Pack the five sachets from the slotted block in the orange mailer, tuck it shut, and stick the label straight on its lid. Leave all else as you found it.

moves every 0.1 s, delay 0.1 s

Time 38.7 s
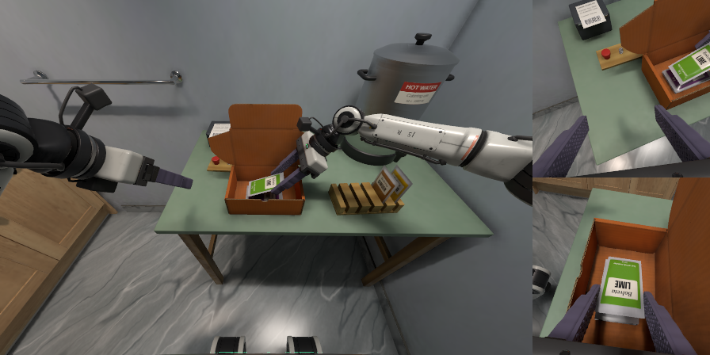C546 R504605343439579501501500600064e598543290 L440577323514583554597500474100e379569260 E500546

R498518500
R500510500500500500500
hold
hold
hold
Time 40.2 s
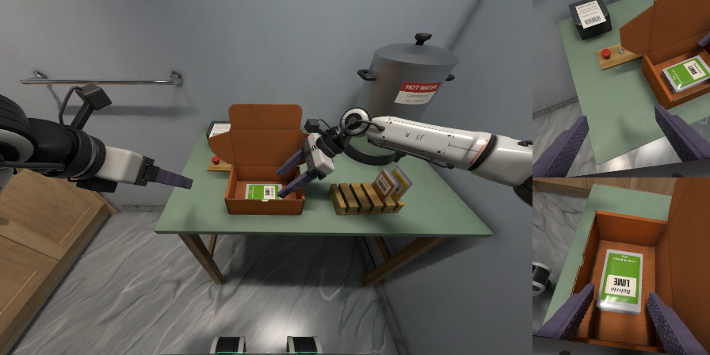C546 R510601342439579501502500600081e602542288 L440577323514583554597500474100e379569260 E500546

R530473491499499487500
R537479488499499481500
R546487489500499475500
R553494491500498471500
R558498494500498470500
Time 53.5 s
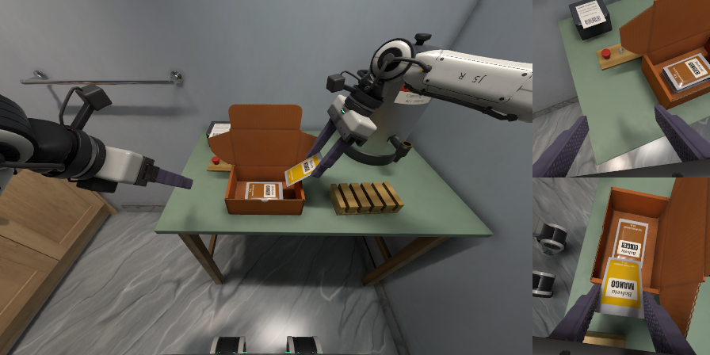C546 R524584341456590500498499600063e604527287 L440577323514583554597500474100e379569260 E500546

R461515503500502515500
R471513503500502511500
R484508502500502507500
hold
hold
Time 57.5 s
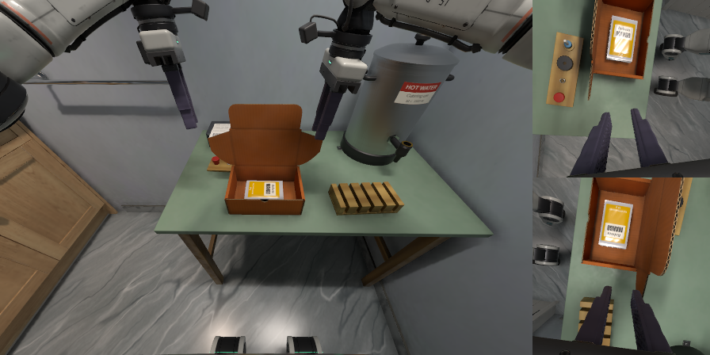C546 R533563355496600499501501600030e577508295 L455555351505598483518482403030e425512297 E500546

R494504523501500490500 L521517527510517507500
R496505513 L517522525511512505500
L513521520511508503500
L508513511507504501500
L503504503503501500500
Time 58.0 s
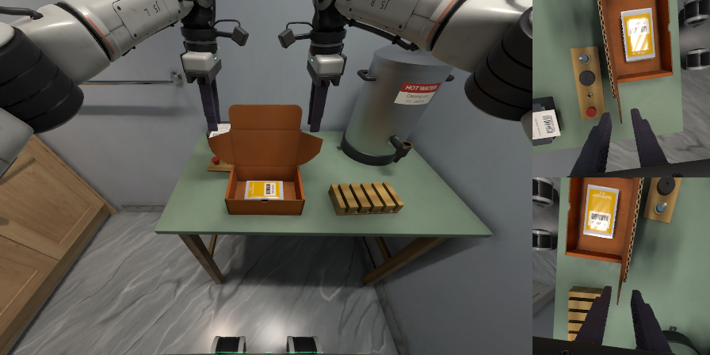C546 R532564361505600500501500600030e564509297 L463564362495600499499499400030e433514298 E500546

hold
hold
R501509501 L500509500
R501518501 L500518500
R501522501 L499522500
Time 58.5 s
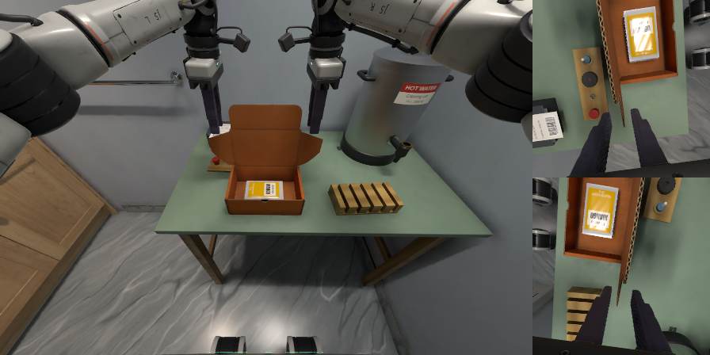C546 R532567362505600500501500600030e565510297 L463566362495600500499500400030e431515299 E500546

R502519500 L499520500
R501515500 L499515500
R501510500500500500470 L500510500500500500470
R500505500 L500505500
R500502500 L500502500
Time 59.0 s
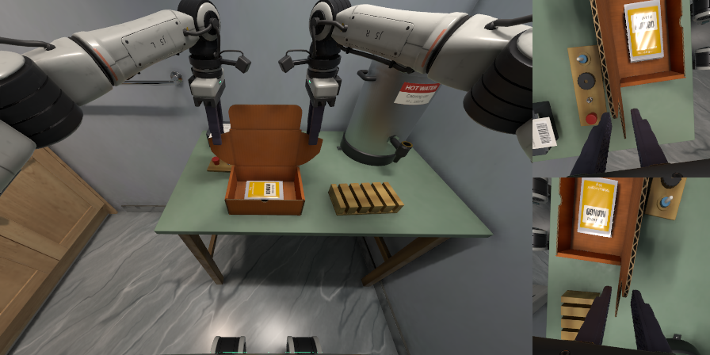C546 R532575362505600500501500600030e569514298 L463575362495600500499500400030e428520299 E500546

R500501500 L500501500
hold
hold
hold
hold
hold
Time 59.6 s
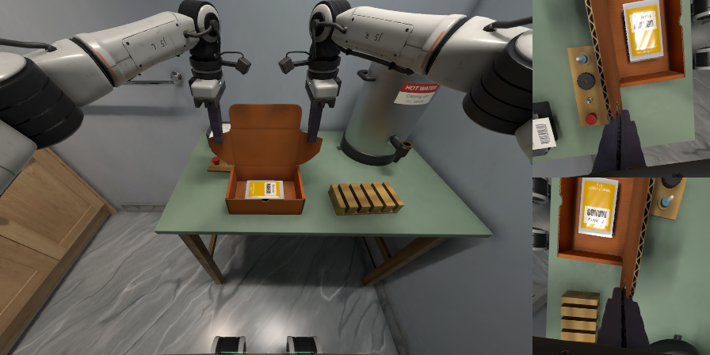C546 R532575362505600500501500600002e568514298 L463575362495600500499500400002e428520299 E500546

R499500497500508500500 L500500497500492500500
R499500495500517500500 L500500495500483500500
R498500493500523500500 L501500493500477500500
R497500491500527500500 L503500491500472500500
R496500491500530500500 L504500491500470500500
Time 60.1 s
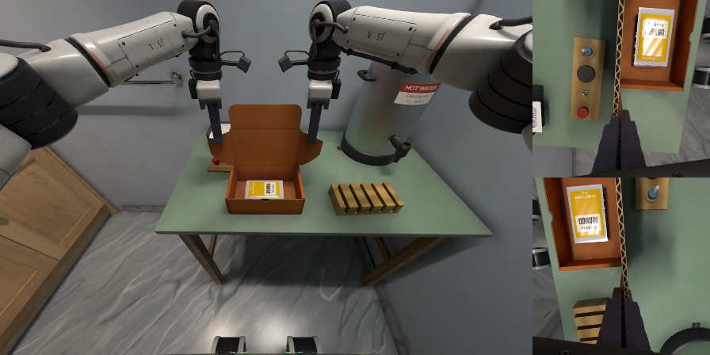C546 R532575359505600499533500594002e571513298 L463575359495600499532500405002e425520299 E500546

R495500491500530500500 L505500491500470500500
R494500491501530500500 L506500491501470500500
R493501491502530500500 L507501491502470499500
R492501491502530501500 L507501491502470499500
R492501491502530501500e505492496 L508501491502470499500
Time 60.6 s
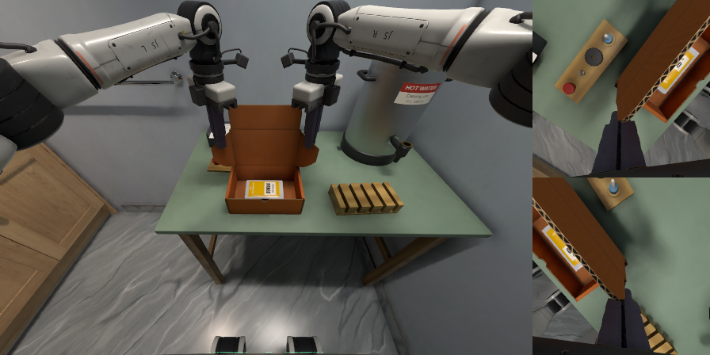C546 R529575355504600499575498566002e573512297 L466575355496600499574502433002e422520298 E500546

R491502491503529502500 L509502491503471498500
R491502491505529502500 L509502491505471498500
R491503492506527503500 L509503492505472497500
R492503493506525503500 L508503493506475497500e488496495
R493504492508520503500 L506504492508480497500
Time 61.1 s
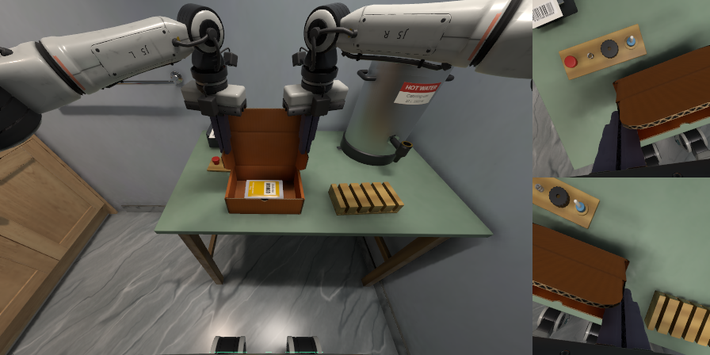C546 R525576350501600507598498517002e578507294 L470576350499600507598502481002e416520297 E500546

R495506490511514502500 L504506490511486497500
R497509487515508502500 L502509487515492498500
R499512485518504501500 L501511485518496499500
R500514485520502500500 L500514484520498499500
R500515486521501500500e507489491 L500515486521499500500
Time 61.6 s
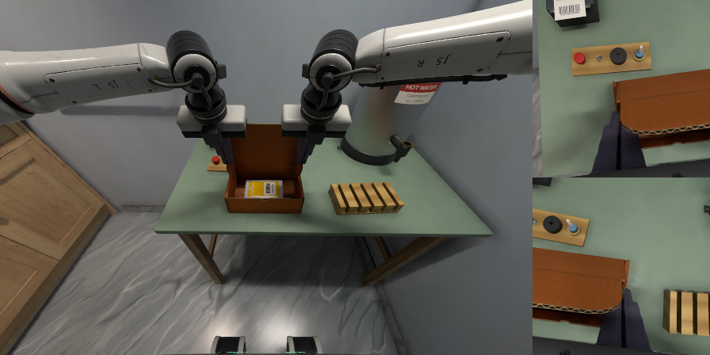C546 R523581343500592540600500498002e589500287 L472581343500592540600499501002e401519290 E500546

R501517487520501500500e500492496 L500516487520500500500
R501518488520501500500e494500503 L500517488520500500500
R500519490520500499500 L499518490520500500500
R500519491520500499500 L499518492520500499500
R500517494517501500500 L500515494517500499500
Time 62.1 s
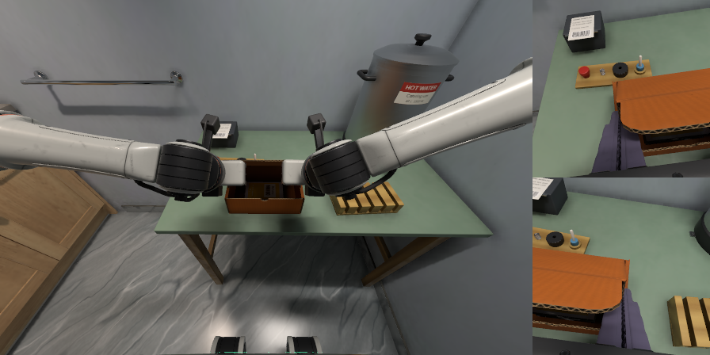C546 R523591337500569573600500499002e585503290 L472591337501569573600499500002e398527290 E500546

R500512497512501501500 L501511496512499499500
R501502500500501500500 L501501500500500500500
R501492503489501500500e510483489 L500491503489500500500
R501489505485501500500e514478485 L500487505485500500500
R500490505487500500526e511485488 L500489505487500500526
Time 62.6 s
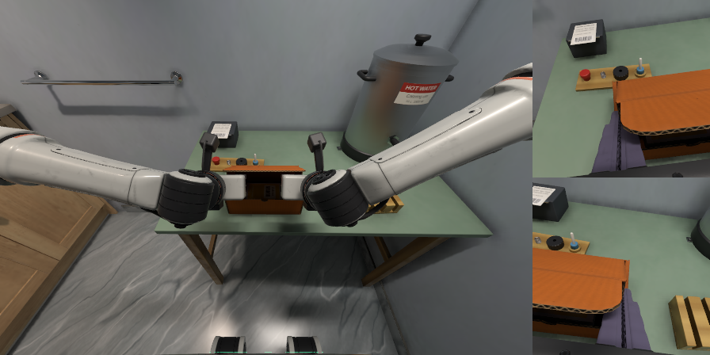C546 R523590337501571571600501498002e585501289 L472590337500571570600499500002e398527290 E500546

R500493504490500500500e507491492 L501492504491500500500
R500496503494500501500e504496495 L501495502495500500500
hold
hold
hold
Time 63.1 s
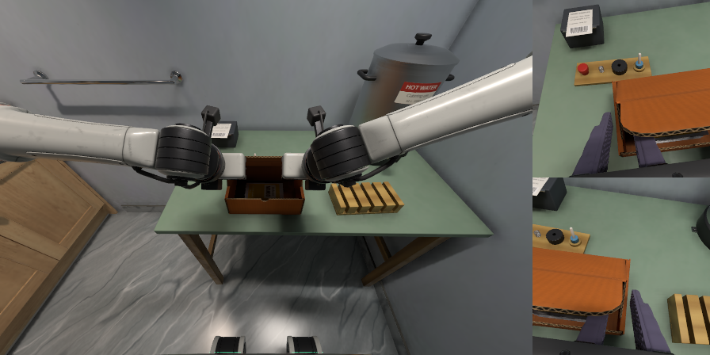C546 R523588338500578563600501498028e588498286 L472588338501578563600499500028e398523289 E500546

hold
hold
hold
R500496493 L499496494
R499491486501500500500 L498492487501500499500
R496486479501498498500 L494488483
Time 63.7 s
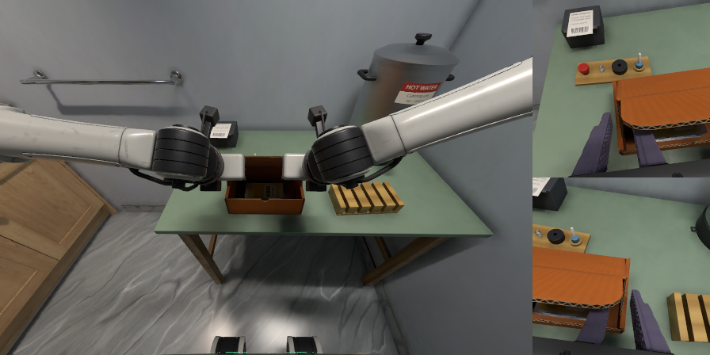C546 R523586335500578563600501498028e588498286 L472586336501577563600499500028e398523289 E500546

R492483474500494496500 L488487484499500499500
R484478471499489495500e493479489 L480489493495501497500e473494478
R479474471498484493500e492476486 L474493504493501494500e466499471
R473470474496479491500 L474498519490501491500
R470468479495476490472 L480501533488501488472
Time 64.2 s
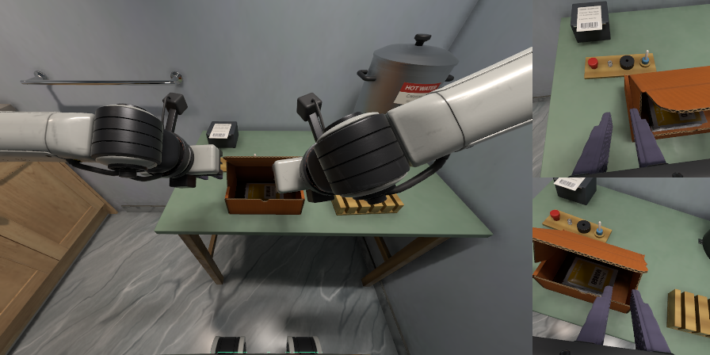C546 R515575321495578562598492518028e586489281 L462582333507581558600492499028e386521280 E500546

R471468486496473491500 L493504543488502485500
R473469492498471493500 L507507547488503484500
R476471499499471494500 L522508546487504485500
R479474504500471495500 L534508541487506485500
R483480509501471496500 L544511533487507486500
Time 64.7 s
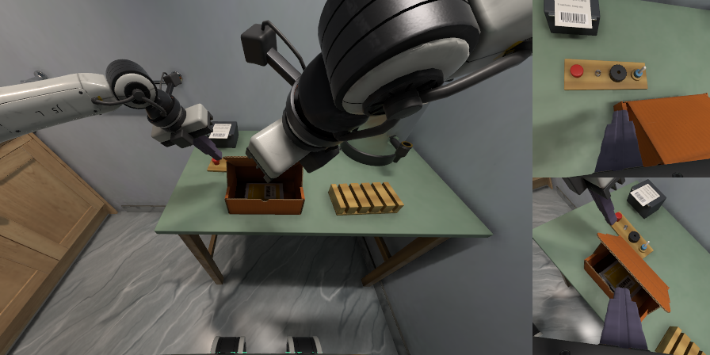C546 R499556316476583550570479569000e589486276 L467585359537587532592461499000e389529284 E500546

R486484512502471497500 L550513526487507488500
R490490515503471497500e513518507 L551515519488507490500
R494496517505471497500e512520507 L548516514490506492500
R497501516506473497500 L541515509493504494500
R499505514506475498500 L532513505495502495500
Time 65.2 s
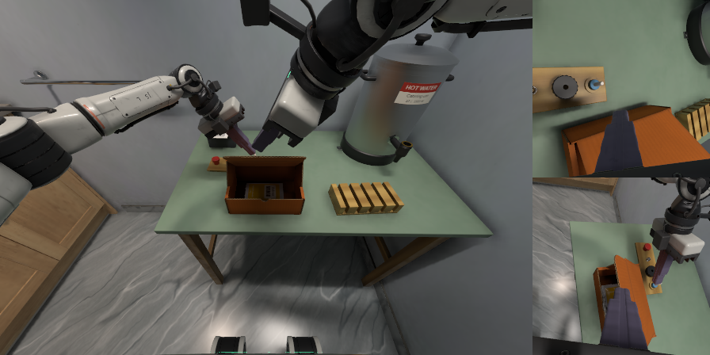C546 R494552324457582537523471593000e596496280 L492592369555583508583445499000e417538298 E500546

R501507512506479499500 L517507502498501497500
R501506509505485499500 L506503500
R501504505503492499500
L500500500
hold
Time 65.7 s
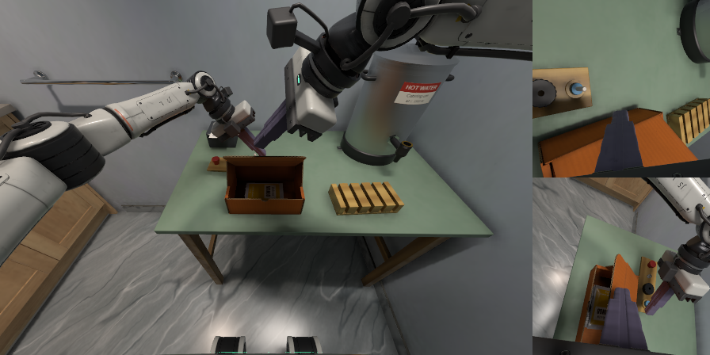C546 R495554328450581531500464593000e599503282 L496594370557582506582443499000e422540300 E500546

hold
L500506499
L500514498
L500519496
R500503499 L500520495
R500508497 L500516493
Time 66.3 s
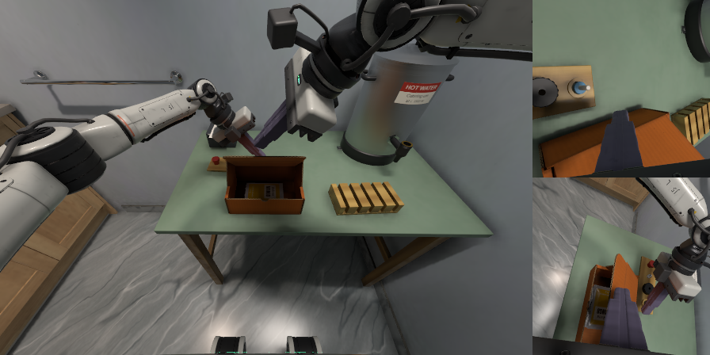C546 R495554328450581531501464593000e599503282 L496599369557582506582443499000e421542299 E500546

R500512495 L500511492
R500514494 L500505495
R500514495502500500500
R500514495504500500500
R501516495506500500500
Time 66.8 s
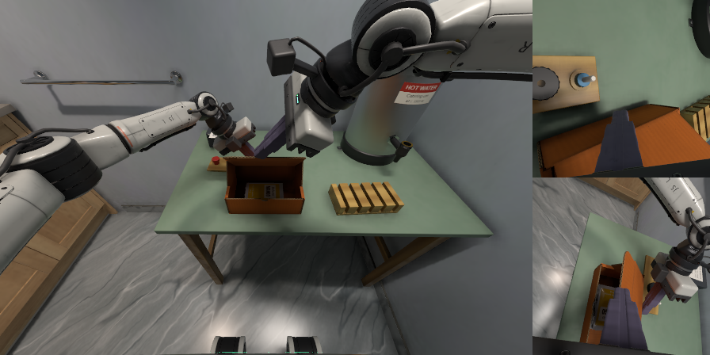C546 R495560326450580533501463593000e600505283 L496604366557582506582443500000e418545298 E500546

R501519496508500500500e502499498
R501522498509501499500 L501500498499501500500
R502525500510501499500
R502527502511501499500
R501527503510501499500
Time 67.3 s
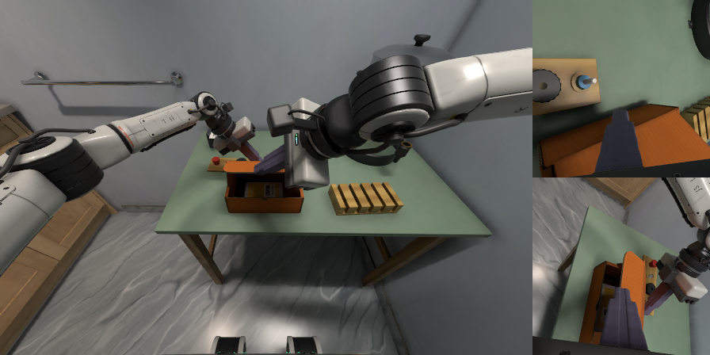C546 R495571322450573546501447585000e602507283 L496604367557582506582443499000e419545298 E500546

R500526503509500499500
R500526506505500500500
R501525510502500500500e497516507
R501522515
R501519518
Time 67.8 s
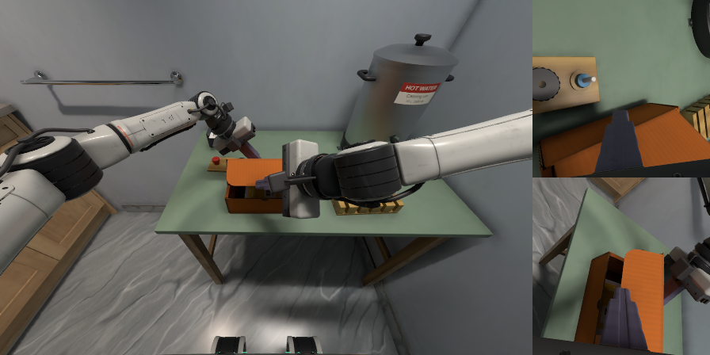C546 R495583324450568553500439579000e600515287 L496604366557582506582443499000e419545298 E500546

R500514517
R500509513
R500500501
R500491490
R500482483
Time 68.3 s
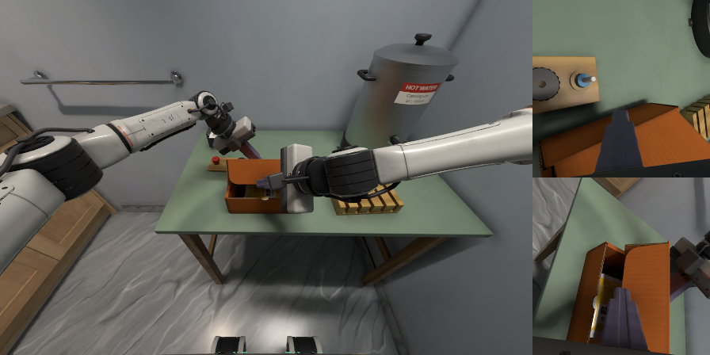C546 R495588330450569553500439579000e600519288 L496604366557582506582443499000e419545298 E500546

R500476480e502481493
R500469481498500500500e502472489
R499463484495500500500e502470486
R500462495490500500500
R500464509487500500500
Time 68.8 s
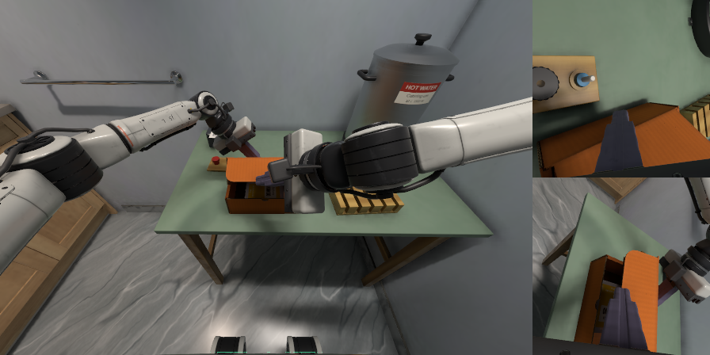C546 R495572320451571550500443582000e601505282 L496604366557582505582443499000e419545298 E500546

R499470524486500501500
R499480534487500500540
R500490537489499500540
R500496532492499500540
R500498518496500501540
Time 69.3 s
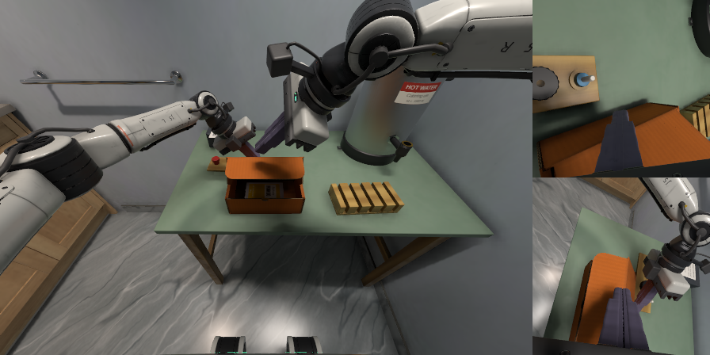C546 R495560335450581531500464593021e597505285 L496604366557582505582443499000e419545298 E500546

R500499506499501500532
hold
R500500500501500500500
hold
hold
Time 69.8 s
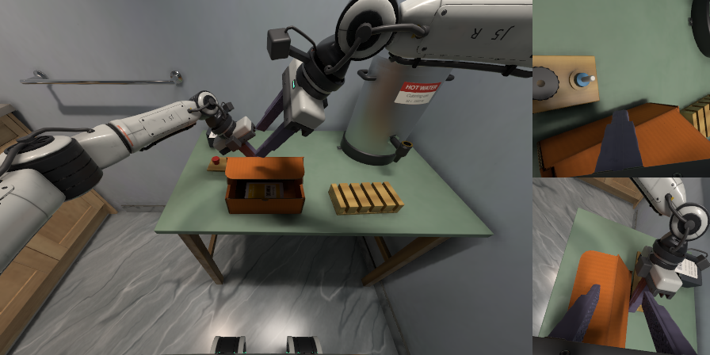C546 R495560338450581530501466594064e596506286 L496604366557582505582443499000e419545298 E500546

hold
R500508496501500500500
R500515491502500500500 L500500501500499500500
R501519491502500500500
R501520493
